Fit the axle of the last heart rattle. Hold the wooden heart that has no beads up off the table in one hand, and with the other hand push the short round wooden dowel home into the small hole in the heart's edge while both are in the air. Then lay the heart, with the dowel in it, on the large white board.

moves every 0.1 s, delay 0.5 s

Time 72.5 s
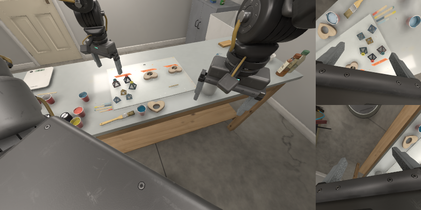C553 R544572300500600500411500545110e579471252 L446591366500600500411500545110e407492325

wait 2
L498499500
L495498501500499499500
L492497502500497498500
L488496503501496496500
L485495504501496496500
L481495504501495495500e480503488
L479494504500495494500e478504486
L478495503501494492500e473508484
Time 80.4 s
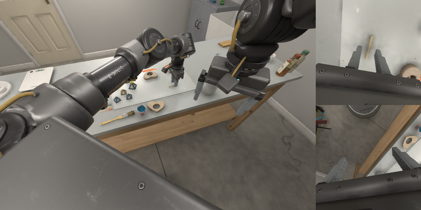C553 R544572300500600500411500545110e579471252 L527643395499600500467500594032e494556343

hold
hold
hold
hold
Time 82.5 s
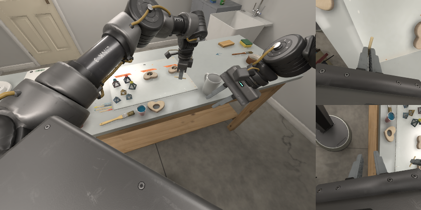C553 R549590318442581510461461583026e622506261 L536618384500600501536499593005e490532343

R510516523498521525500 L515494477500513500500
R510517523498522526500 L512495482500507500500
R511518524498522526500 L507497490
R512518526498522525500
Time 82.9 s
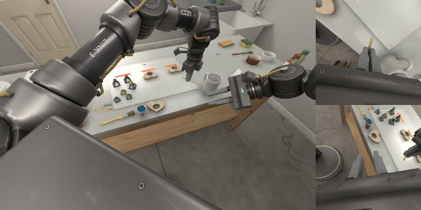C553 R552596327423557528502458591026e637530257 L544614372500600501568500573005e492526340

R510518529498521525500e495556496
R506517530498520524500
R499513530498518521500
R494508528499515517500 L499500500
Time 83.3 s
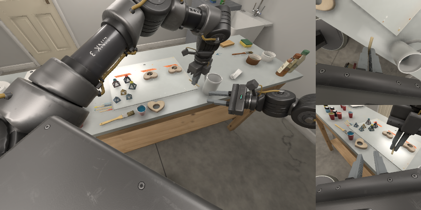C553 R557603336419530550542469586026e643554252 L549612365500600501577500564005e495524338

R490503524499510512500 L499500500500501500500
R488501519500506507500
R491499511
R495499504500501501500
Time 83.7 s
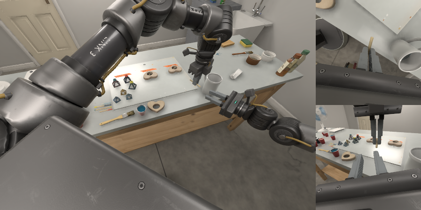C553 R560610348430508571570490571026e639575251 L549612365500600500577500564005e495524338

hold
hold
hold
R494500507
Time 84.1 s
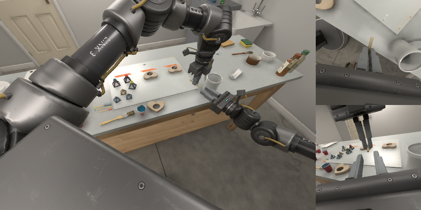C553 R556611355437500577577500563026e633584255 L549612365500600500578500563005e495524338

R489499513
R487499515 L500500500
R490499512
R494499507
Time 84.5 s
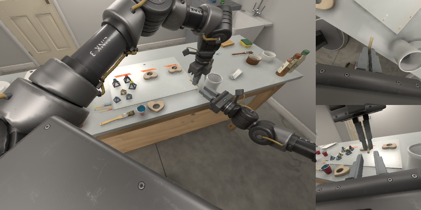C553 R556611356437500578578500563026e633584256 L549612365500600500578500563005e495524338

hold
hold
R500499500500500500474
R499500500
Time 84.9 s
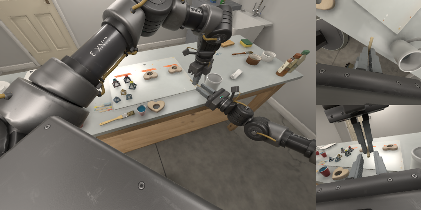C553 R552611361437500577577500563026e629584260 L549612365500600500578500563005e495524337

R499500500
hold
hold
hold
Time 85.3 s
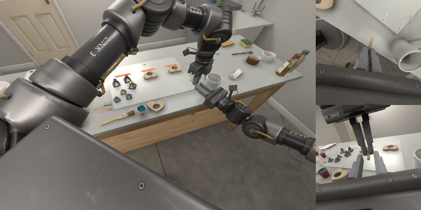C553 R552611361437500578578500563021e629584261 L549612365500600500578500563005e495524338

L500500500500500500519
hold
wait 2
L495497504500500500540
L485491513500500500540
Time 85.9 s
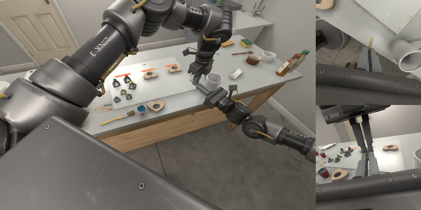C553 R552611362437500578578500563005e629584261 L549612365500600500578500563005e495524338

L473489517500506500539
L463492513500517500500
L459497503500527500500
L460501493500532500500
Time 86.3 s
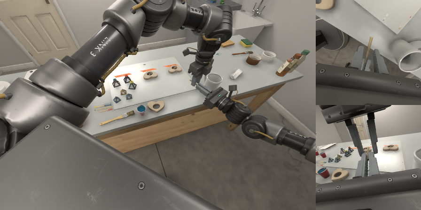C553 R552611361437500578578500563005e629585261 L549612365500600500578500563031e495524338

L463505485500534500500e459490512
L467507482500535500500
L470507483500534500500
L470508484500534500500e469498507
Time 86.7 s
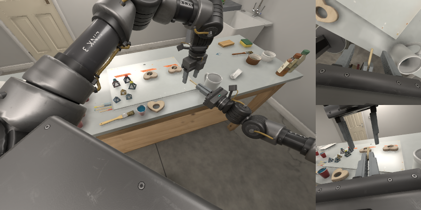C553 R552611361437500578578500563005e629584260 L538609370500600500586500551064e482518342

L470510484500534500500e470504508
L472514484499534500500
L474520485499534501500e478512508
L478526488500533501500e482518509
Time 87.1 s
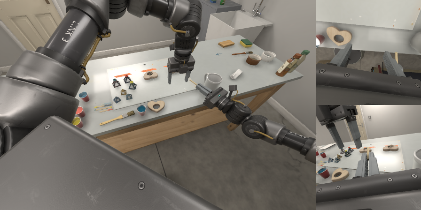C553 R552611361437500578578500563005e629585261 L524611364500600501600500506077e468515346

L484531491500531500500
L490532495500526500500
L496529497500520500500
L498525499500512500500
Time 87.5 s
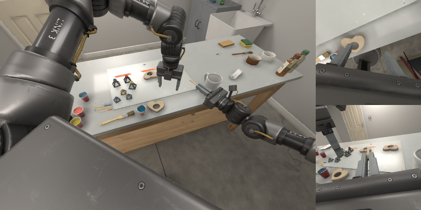C553 R552611361437500578578500563005e629585261 L512615358501600500591500460077e457517349

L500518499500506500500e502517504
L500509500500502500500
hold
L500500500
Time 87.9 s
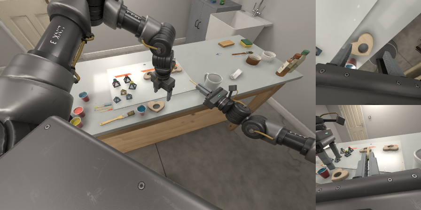C553 R552611361437500578578500563005e629585260 L506627355500600500568500427077e455525352

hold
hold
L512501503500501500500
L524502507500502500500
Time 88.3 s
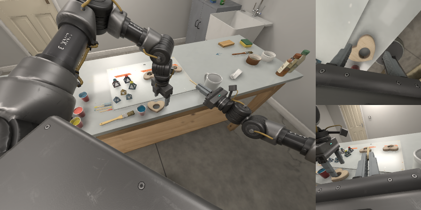C553 R552611361437500578578500563005e629585260 L506634355500600500562500421077e455529353

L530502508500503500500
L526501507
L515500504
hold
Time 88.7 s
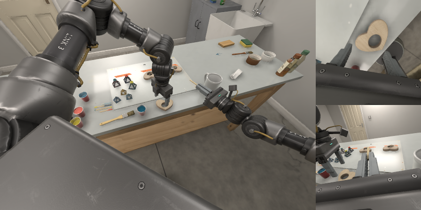C553 R552611361437500578578500563005e629585261 L506634355500600500562500421077e456530353

L499500500
hold
hold
R505507494 L509500502500501500500
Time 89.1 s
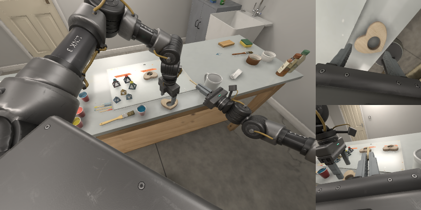C553 R552611361437500578578500563005e628585261 L516634358500600500559500420077e465531352

R509514489 L516500504
R511517487 L519500504
R510513489 L517500504
R505508493 L510499502
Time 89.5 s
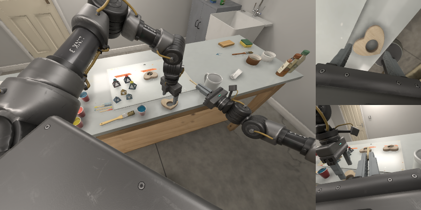C553 R552611361437500578578500563005e629585261 L517634358501600500560500420077e465531352

hold
hold
hold
L500500500
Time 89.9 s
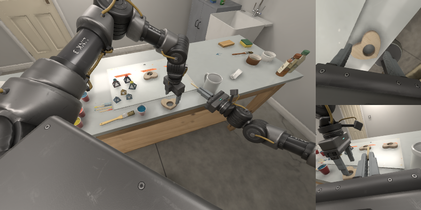C553 R555616358437500578578500563005e630587257 L522635359500600500559500419077e471532351

L501505500
L500514500
L499521500
L499524500
